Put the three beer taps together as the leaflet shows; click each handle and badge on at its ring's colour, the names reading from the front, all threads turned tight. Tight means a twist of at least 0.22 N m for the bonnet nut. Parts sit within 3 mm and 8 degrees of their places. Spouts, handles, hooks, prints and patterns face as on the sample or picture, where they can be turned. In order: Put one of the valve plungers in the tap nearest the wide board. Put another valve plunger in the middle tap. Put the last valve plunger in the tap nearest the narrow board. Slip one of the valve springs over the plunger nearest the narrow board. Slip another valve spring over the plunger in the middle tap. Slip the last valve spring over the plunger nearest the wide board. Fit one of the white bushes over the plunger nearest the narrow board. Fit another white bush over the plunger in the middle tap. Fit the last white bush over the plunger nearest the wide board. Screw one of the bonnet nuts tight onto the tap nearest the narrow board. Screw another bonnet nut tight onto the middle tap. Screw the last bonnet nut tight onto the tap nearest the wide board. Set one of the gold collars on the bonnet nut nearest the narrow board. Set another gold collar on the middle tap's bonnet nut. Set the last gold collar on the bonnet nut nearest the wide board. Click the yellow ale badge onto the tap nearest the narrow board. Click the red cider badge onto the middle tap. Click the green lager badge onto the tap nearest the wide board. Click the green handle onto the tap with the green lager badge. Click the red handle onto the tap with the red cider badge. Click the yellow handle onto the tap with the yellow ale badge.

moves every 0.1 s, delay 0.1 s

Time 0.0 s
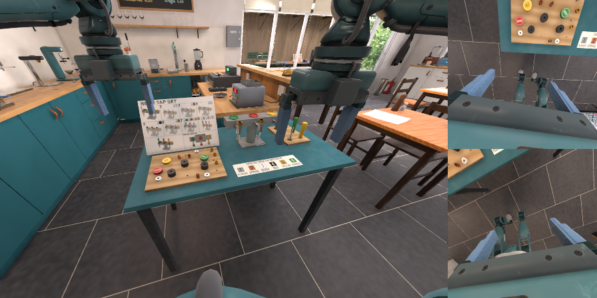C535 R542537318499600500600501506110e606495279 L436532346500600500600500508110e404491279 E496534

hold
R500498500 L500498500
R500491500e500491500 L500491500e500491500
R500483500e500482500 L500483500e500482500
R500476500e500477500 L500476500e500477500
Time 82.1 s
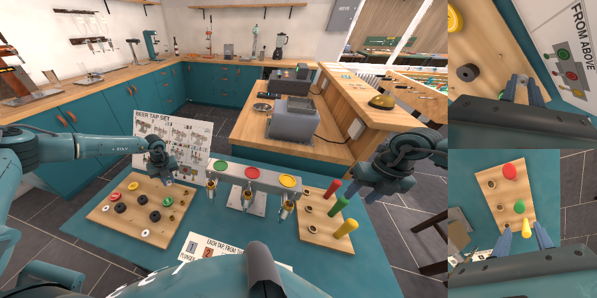C540 R603601315500600500595500470045e629526248 L438627356500600500588500547023e392540304 E511540

L511447496e496477496
L515449494
L519452492
L525454489
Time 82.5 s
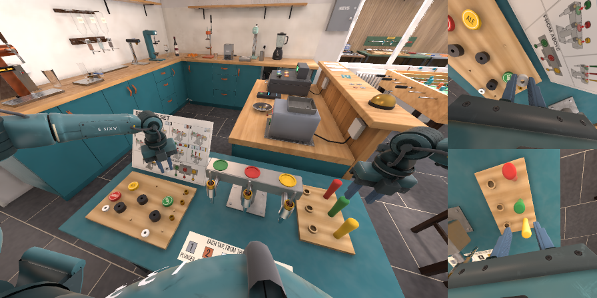C540 R603601315500600500595500470045e629525247 L443604354500600500588500547023e391531303 E511540

L531457487
L536463485
L539469483
L542474482e522483514
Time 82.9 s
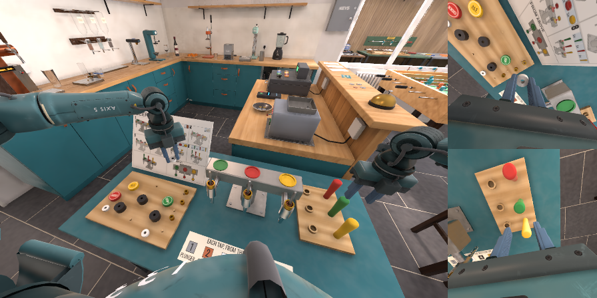C540 R603601315500600500595500470045e629525247 L457587348500600500588500547022e396525307 E511540

L545478481
L548483479
L548488479
L549490479
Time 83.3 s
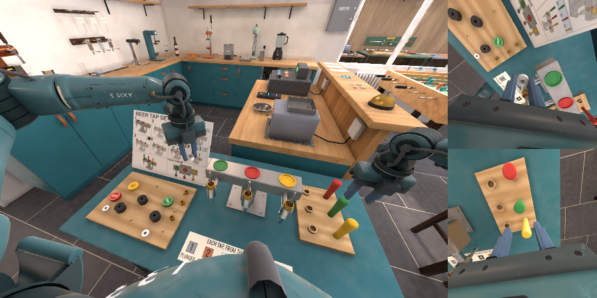C540 R603601315500600500595500470045e629526248 L477579339500600500588500547022e409519313 E511540

L549492479e539488514
L550492478e542487512
L549493479
L549493479
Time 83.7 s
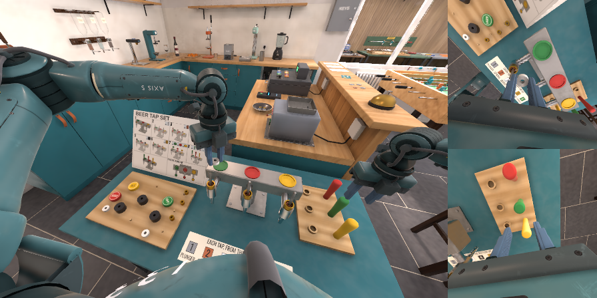C540 R603601315500600500595500470045e629525248 L498575330500600500588500547022e426515319 E511540

L549494479
L549494479
L549495479500500500500
L550497478e550494495
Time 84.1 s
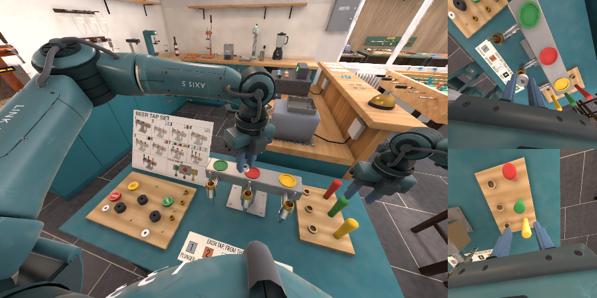C540 R603601315500600500595500470045e629525248 L519572321500600500588500547022e447513320 E511540

L550499478
L547503480
L542507482
L530513487
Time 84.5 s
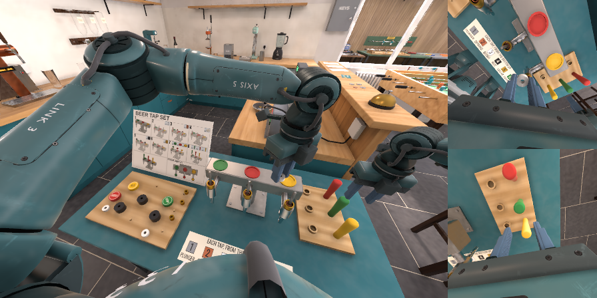C540 R603601315500600500595500470045e629525247 L540572312499600500588501547022e468512316 E511540

L515515493
L505511498
hold
hold
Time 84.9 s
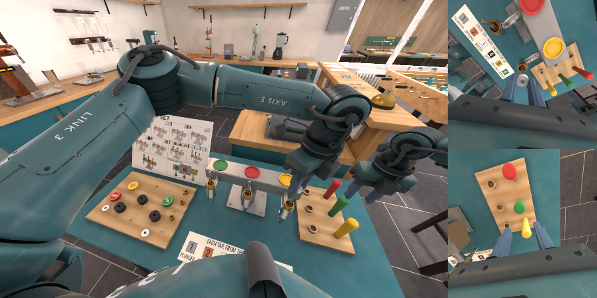C540 R603601315500600500595500470045e629525247 L546577309500600500588500547022e472515316 E511540

hold
L500502499
L500504498
L500505498
L501505499
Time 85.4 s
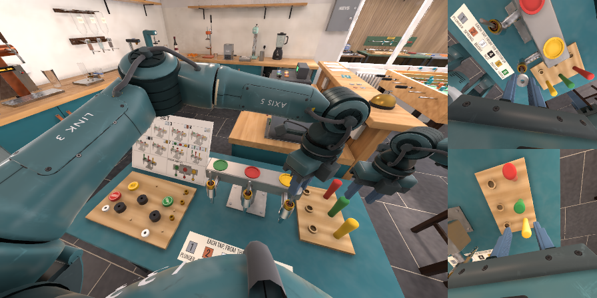C540 R603601315500600500595500470045e629525247 L546578309500600500588500547022e472515316 E511540

L501506500
L500507500
hold
hold
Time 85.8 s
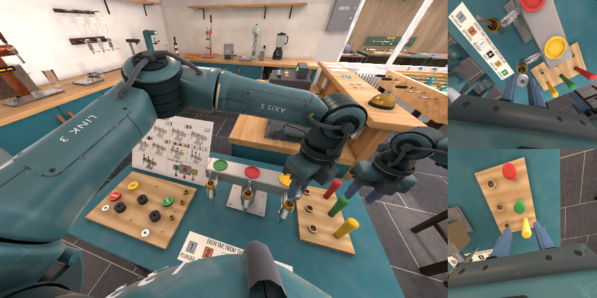C540 R603601315500600500595500470045e629525247 L546581308500600500588500547022e472517316 E511540

hold
L500509500
L500519500
L500525500
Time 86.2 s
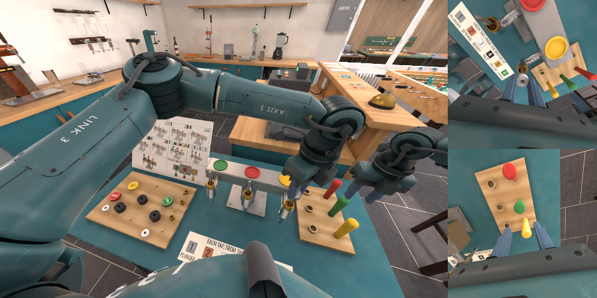C540 R603601315500600500595500470045e629525247 L546583308500600500588500547022e472518316 E511540

L500524500
L500519500
L500513499
L500506500
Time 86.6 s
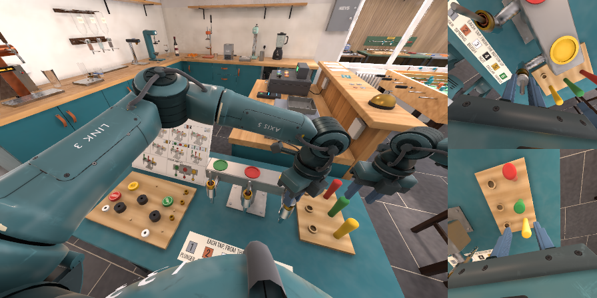C540 R603601315500600500595500470045e629525247 L546592308500600500588500547022e473523317 E511540

hold
hold
L500500500500500500514
hold
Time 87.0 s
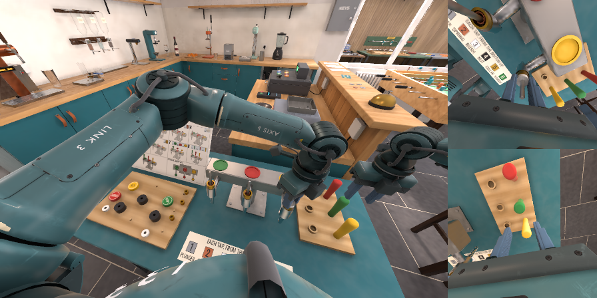C540 R603601315500600500595500470045e629525247 L546593308500600500588500547026e473523317 E511540

hold
hold
L500493500
L500480500
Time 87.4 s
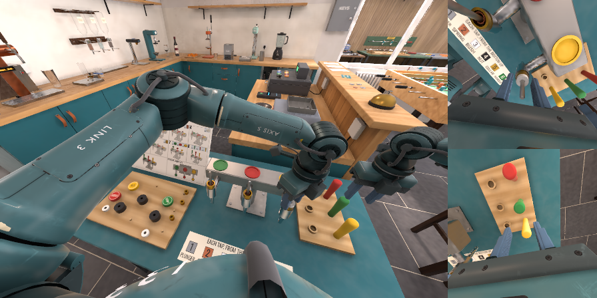C540 R603601315500600500595500470045e629525247 L546592308500600500588500547036e473522317 E511540

L497466500499501500500
L492456500499502500500
L482458500499503500500e479475500
L471468500499503499500
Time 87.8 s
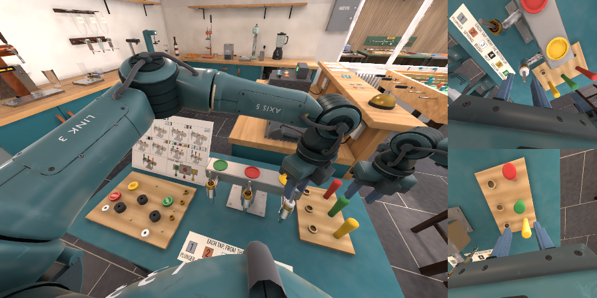C540 R603601315500600500595500470045e629525247 L542576308500600499590500544036e468514317 E511540

L461484499499503499500
L452499499499503500500
L448511499498503500500
L446517499498504500500
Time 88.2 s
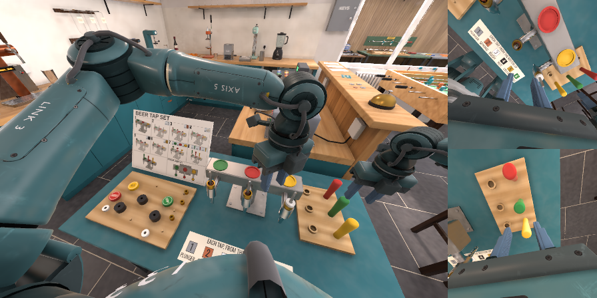C540 R603601315500600500595500470045e629525247 L523574308502600498592500540036e448512320 E511540

L447519499498504500500
L447520498498504500500
L447520498498504500500e447510493
L447519498498505500500
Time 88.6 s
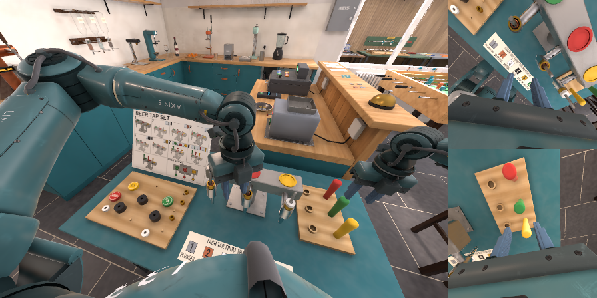C540 R603601315500600500595500470045e629525247 L503581307502600495594500535036e431516320 E511540

L448518498498505500500
L448519498498504500500
L448519499498504500500
L448519499498505500500
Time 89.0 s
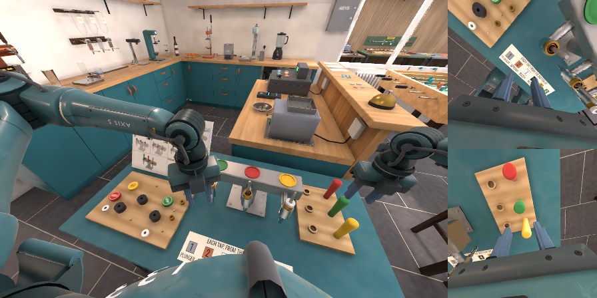C540 R603601315500600500595500470045e629525247 L478590307503600492596500528036e402524311 E511540

L447519499498505500500e450513463
L448518499499504500500
L448518499499504500500
L448520499498504500500
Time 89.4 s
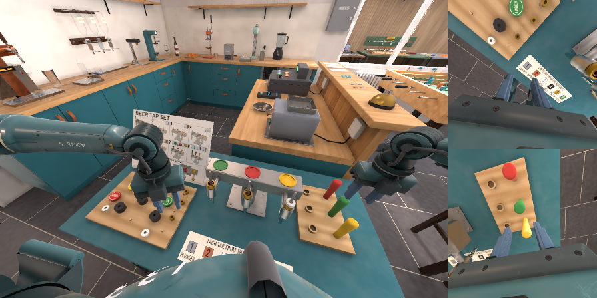C540 R603601315500600500595500470045e629525247 L458597307503599490598499522036e386529298 E511540

L450524499498504500500
L453529499499504500500
L460536499499503500500
L469543499499503501500
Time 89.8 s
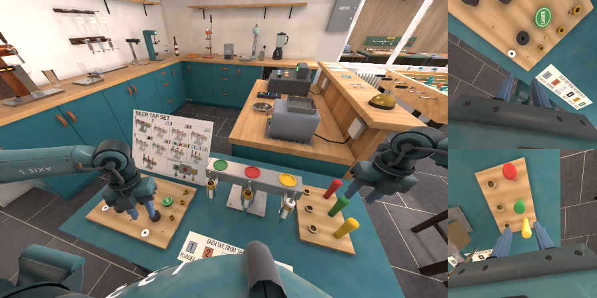C540 R603601315500600500595500470045e629525247 L435611306503599487599499516036e372537275 E511540

L479543500
L489538500500501500500
L497526500500501500500
L500511500
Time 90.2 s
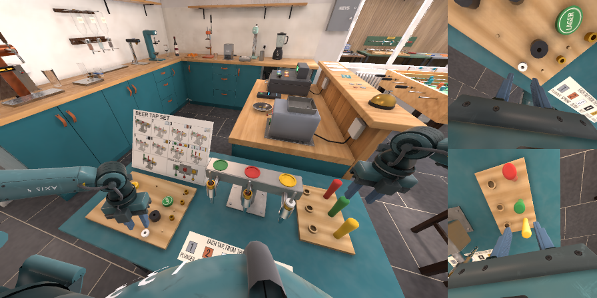C540 R603601315500600500595500470045e629525247 L429627306502599486599500513036e372540276 E511540

hold
hold
hold
L500500500
L500504500
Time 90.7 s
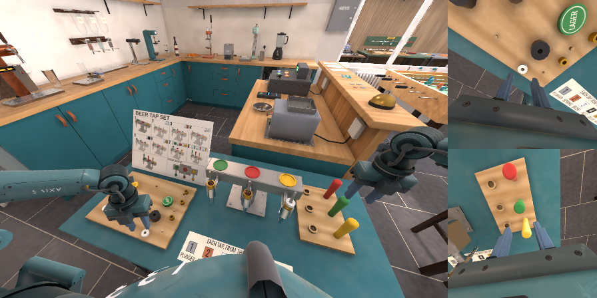C540 R603601315500600500595500470045e629525247 L429627306502599486599500513036e372540276 E511540

L500511499e502499506
L500518499
L500520500
L500519500
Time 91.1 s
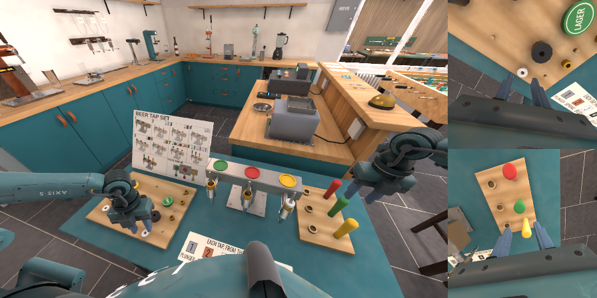C540 R603601315500600500595500470045e629525247 L429634306501599486599500513036e374541280 E511540

L500516500
L500510500
L500504500
hold
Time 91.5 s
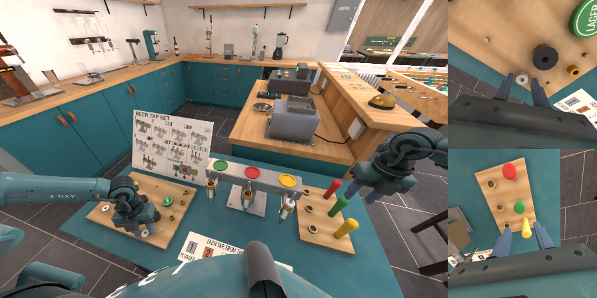C540 R603601315500600500595500470045e629525247 L429639306501599486599500513036e375542282 E511540

hold
L500500500500500499463
hold
L499500500500500500500
hold
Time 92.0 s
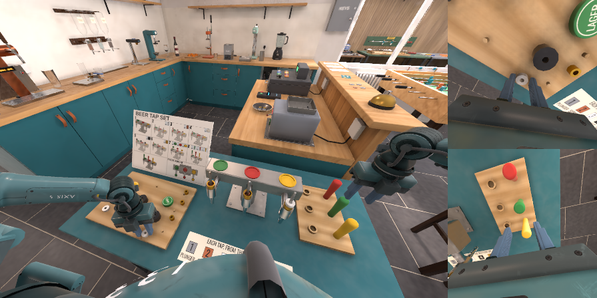C540 R603601315500600500595500470045e629525248 L429639306502599486599500513024e375542281 E511540

hold
hold
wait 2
L501488500
L503474500
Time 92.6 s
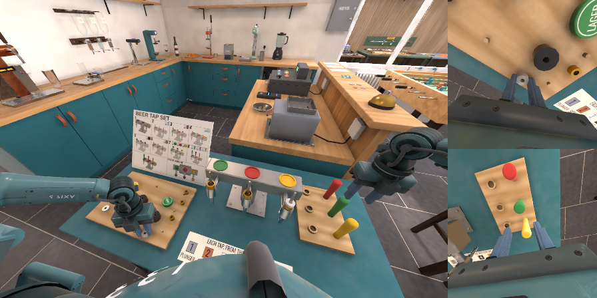C540 R603601315500600500595500470045e629525247 L429637306502599486599500513023e374542280 E511540

L510461502
L519455503
L529455505
L537459505
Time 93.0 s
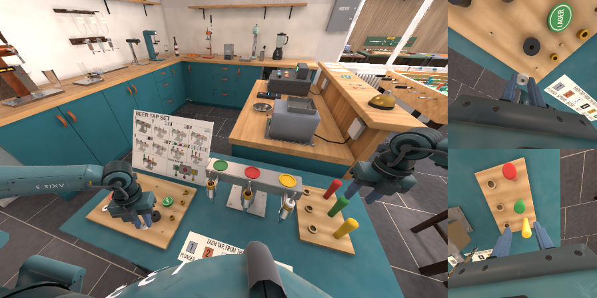C540 R603601315500600500595500470045e629525248 L436619307502599487599500514023e374539280 E511540

L544465506
L548469506
L549472506
L548473506
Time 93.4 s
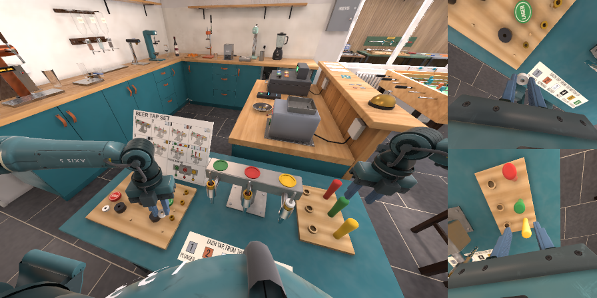C540 R603601315500600500595500470045e629525247 L456605309502599486599500513023e385535297 E511540

L549473507e540484538
L549473507500500500500
L549473507
L548473507
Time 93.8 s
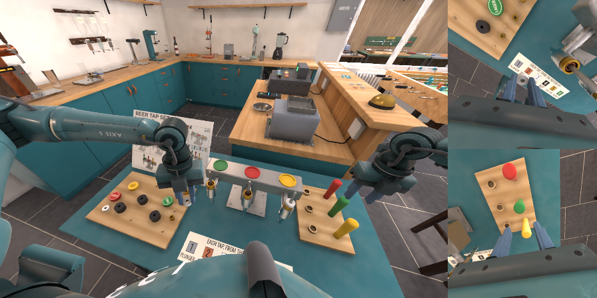C540 R603601315500600500595500470045e629525247 L477593312502599486599500513023e402528312 E511540

L549473507
L549473507e545482517
L549473507
L549474507
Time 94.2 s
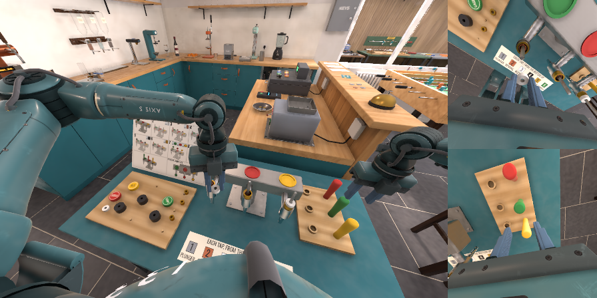C540 R603601315500600500595500470045e629525247 L498581315502599486599500513023e423521320 E511540

L548478506
L543485506
L530496504
L515506502
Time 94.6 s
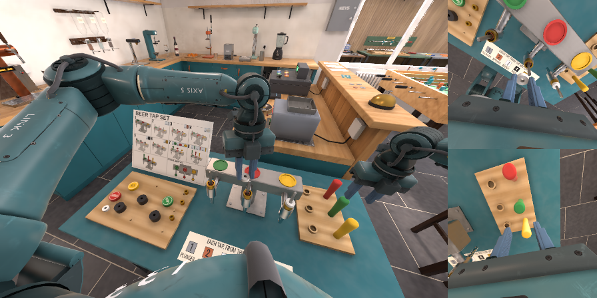C540 R603601315500600500595500470045e629525247 L516575317502599486599500513023e440519322 E511540

L505507501
hold
hold
hold
L499503501
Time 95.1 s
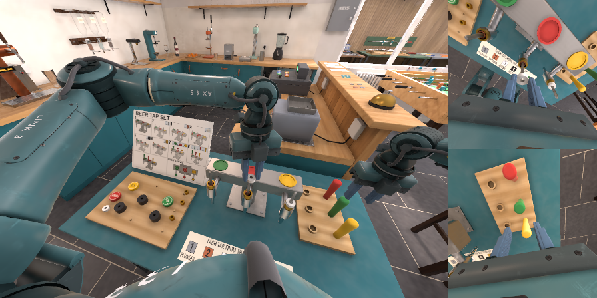C540 R603601315500600500595500470045e629525247 L517576317502599486599500513023e441520322 E511540

L499505501
L499506500
L500506500
L500506500
